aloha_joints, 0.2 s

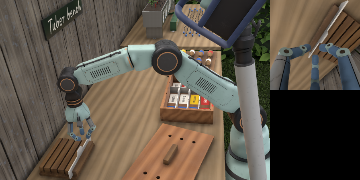R joints -24 33 62 -5 76 15, 541 239 120, -1 -1 -100, 98 17 -1, 24, tips 0 -20 147, 17 10 146, -17 10 146. Torso joints 156. Base. Camera -81 975 846, 39 -77 -50, -91 -40 -9
[-0.427, 0.583, 1.074, -0.092, 1.321, 0.269, 0.17, 0.000, -0.020, 0.147, 0.017, 0.010, 0.146, -0.017, 0.010, 0.146, 0.156, 0.000, 0.000, 0.000]

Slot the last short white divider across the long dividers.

[-0.450, 0.653, 0.977, -0.091, 1.345, 0.285, 0.17, 0.000, -0.020, 0.147, 0.018, 0.009, 0.146, -0.017, 0.011, 0.147, 0.156, 0.000, 0.000, 0.000]
